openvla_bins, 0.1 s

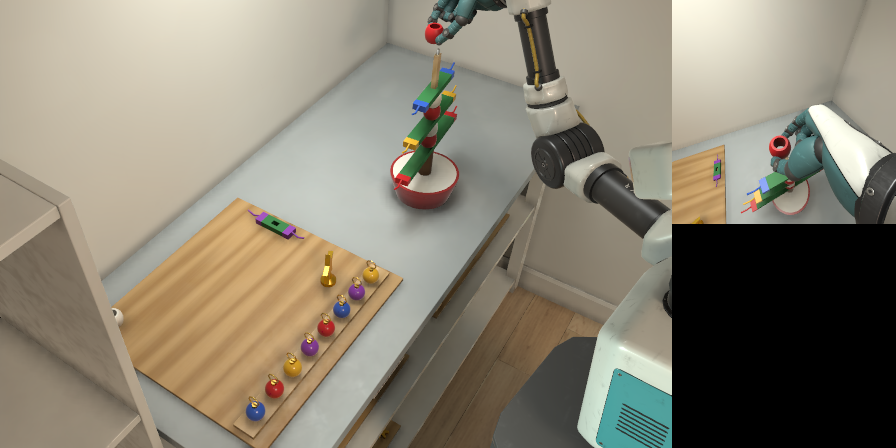R 191 -366 1310, -59 69 42, -30 -67 68, 19, tips 15 23 124, 14 69 125, 7 45 62, -10 42 56, -22 42 51. Base. Camera 1074, 0 -71 -70

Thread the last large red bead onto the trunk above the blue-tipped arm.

128 128 128 128 128 128 8 128 128 128 128 128 128 128 128 128 128 128 128 128 128 128 127 127 127
